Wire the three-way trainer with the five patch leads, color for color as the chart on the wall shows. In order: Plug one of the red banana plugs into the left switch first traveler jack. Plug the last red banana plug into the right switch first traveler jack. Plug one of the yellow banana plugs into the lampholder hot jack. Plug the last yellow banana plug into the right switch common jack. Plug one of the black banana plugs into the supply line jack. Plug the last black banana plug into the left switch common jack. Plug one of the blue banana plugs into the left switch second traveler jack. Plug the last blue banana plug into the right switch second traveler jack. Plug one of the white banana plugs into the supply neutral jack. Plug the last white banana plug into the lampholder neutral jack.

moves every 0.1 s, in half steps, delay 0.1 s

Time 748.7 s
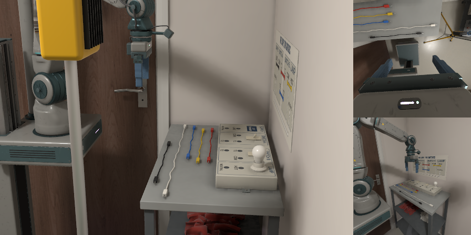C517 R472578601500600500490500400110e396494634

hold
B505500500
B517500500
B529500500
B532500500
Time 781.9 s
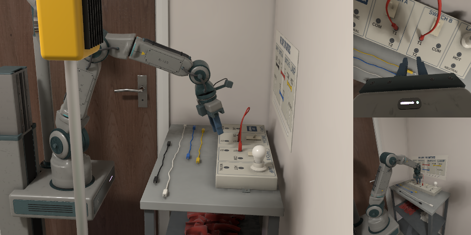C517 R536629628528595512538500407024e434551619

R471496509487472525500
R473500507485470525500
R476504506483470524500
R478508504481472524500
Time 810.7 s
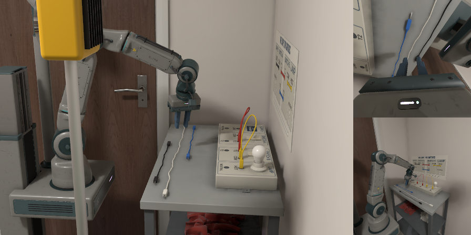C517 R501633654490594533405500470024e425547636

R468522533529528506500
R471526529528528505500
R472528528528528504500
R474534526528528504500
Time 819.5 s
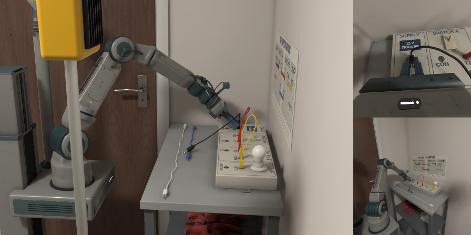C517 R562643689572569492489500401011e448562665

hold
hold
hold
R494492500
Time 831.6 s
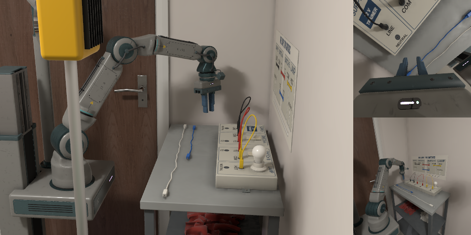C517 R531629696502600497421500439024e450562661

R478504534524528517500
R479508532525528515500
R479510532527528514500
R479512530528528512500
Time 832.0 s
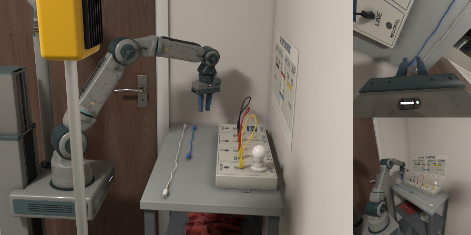C517 R526631703493599516410500456024e451562659

R482514528528528512500
R482516528528528512500
R482518526528528510500
R483522524527528507500
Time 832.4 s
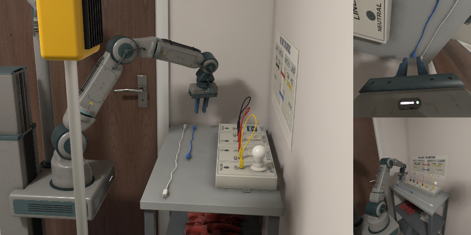C517 R523634709490593536403500474024e450560656

R484524522528526505500
R486528521530528504500
R486532519531528502500
R487534517529528500500
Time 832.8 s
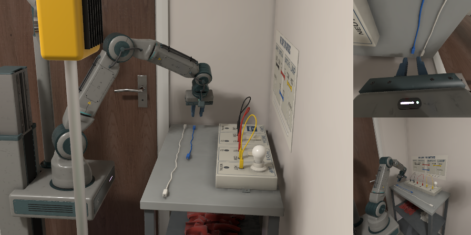C517 R520639713495585553400500491024e448558653

R489534516527524501500
R492532512523522500500
R494522507517516498500
R495512503509508498500
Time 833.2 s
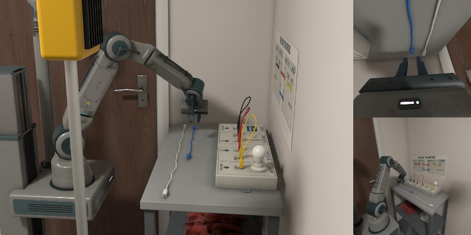C517 R518646716506573568400500509024e446556648

hold
hold
R499500502500500500500
hold
R500500500
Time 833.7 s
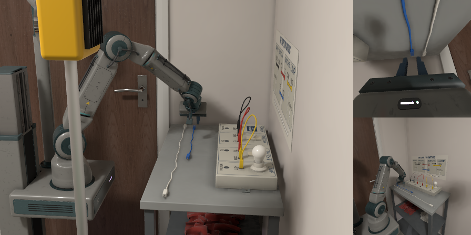C517 R518647716507572569400500510024e446556648

R500502500
R500508508
R501518519502500501496
R500528529
R502534530
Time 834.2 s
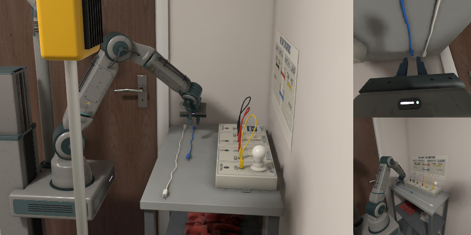C517 R518648718507572569400500510020e448557649

R502530523
R503522513
R501512504
hold
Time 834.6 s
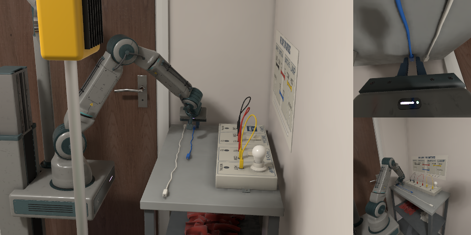C517 R518654723507572569400500510020e452560651

hold
R500500500500500500480
hold
hold
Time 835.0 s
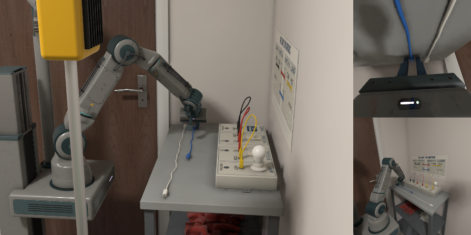C517 R518655723507572569400500510011e452560651

hold
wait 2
R500484492492492500500
R500468484483484502500
R501454473477476500500
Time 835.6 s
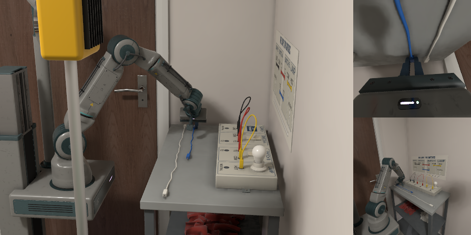C517 R518654723505573568400500508011e452560651

R503454468473474501500
R504456464469472498500
R506460462469470498500
R507464458470470496500
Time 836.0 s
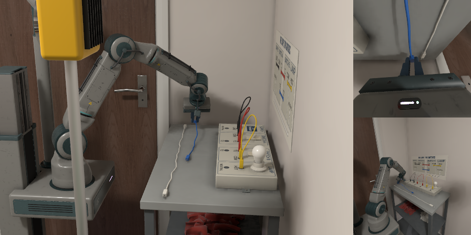C517 R519645716495584554400500491011e449559654

R508468455471470494500
R506470454471470492500
R509474453472470490500
R512478449472472490500
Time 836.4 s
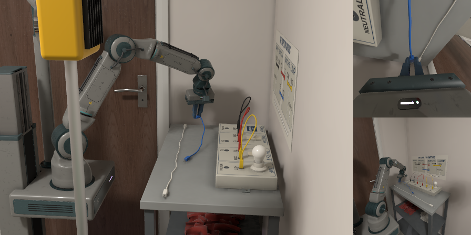C517 R520638706489594531405500468011e449559656

R512478449474472489500
R510480447475470487500
R511482445475470485500
R513486445473470484500
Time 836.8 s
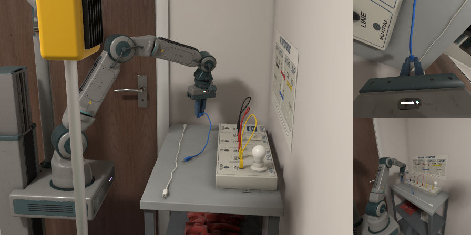C517 R523634697492599514413500451011e448559656

R513486445476472483500
R513488444476472481500
R514488442478470482500
R515490444479470480500
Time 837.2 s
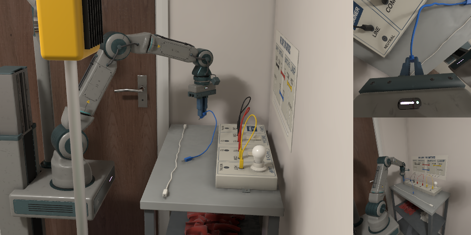C517 R525631684505600494426500433011e442556655

R517490445479470478500
R517490445482472476500
R519492445482472476500
R521494448484472475500
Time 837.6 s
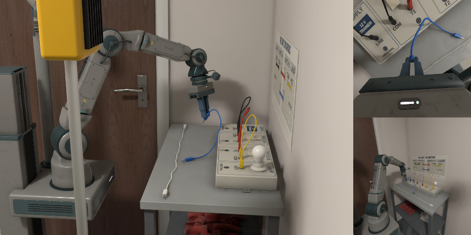C517 R529629673523596484441500419011e436552651

R521496448484470475500
R522498448486470474500
R526500451486470474500
R531504457489472472500
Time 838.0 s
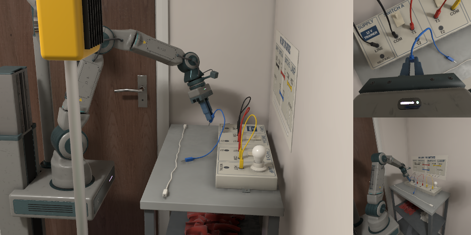C517 R534629663543588481459500409011e429549647

R536510458491472473500
R542518460493472471500
R543520464493472471500
R536524473496476476500
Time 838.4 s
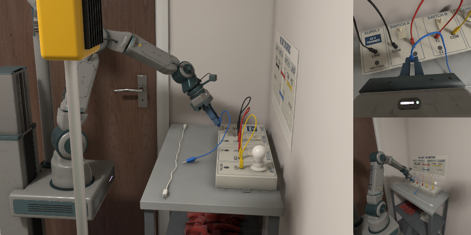C517 R540630655560578485476500403011e428548645

R526524482496482482500
R513518491
R504508499
R500502500500500500500
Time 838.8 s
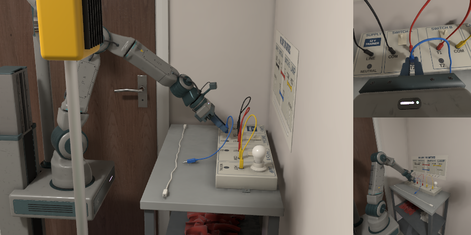C517 R546635651571570491489500401011e430549646

hold
hold
R500500500
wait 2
R502506501
R502514501
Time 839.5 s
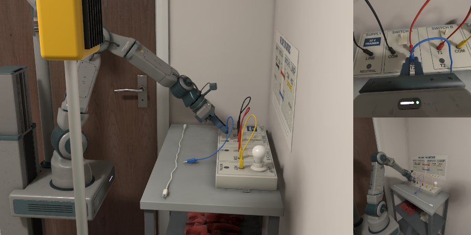C517 R546636651571569492489500401011e430549646

R502520501
R500520500
R500524500
R500530500
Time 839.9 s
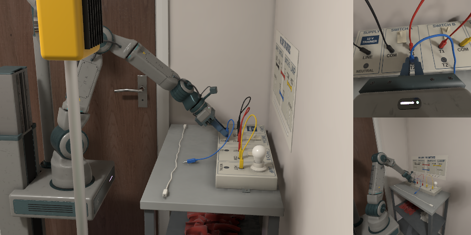C517 R546639651571570492489500401011e432550648

R500534500
R500536500
R500530500
R500524500
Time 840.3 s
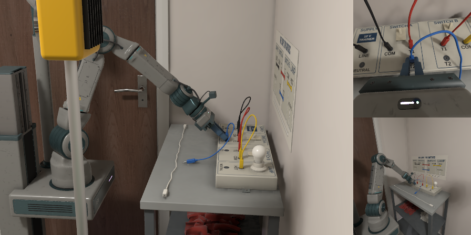C517 R546643651573568492489500401011e433552654

R500512500
R500500500
R500498500
hold
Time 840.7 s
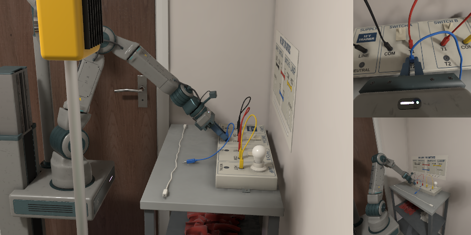C517 R546643651572569492488500401011e433551653

hold
R500498500500500500513
hold
hold
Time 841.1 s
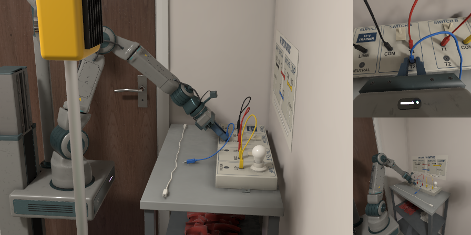C517 R546643651571569492489500401024e433551651

hold
R498498499
R489488501501500504500
R477476500502500509500
R463460492502502517500
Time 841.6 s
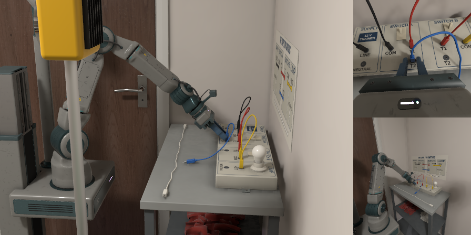C517 R545641652570571492489500401024e433551650

R449452488503502526500
R446454479504502532500
R449466467505502536500
R455478459506502539500
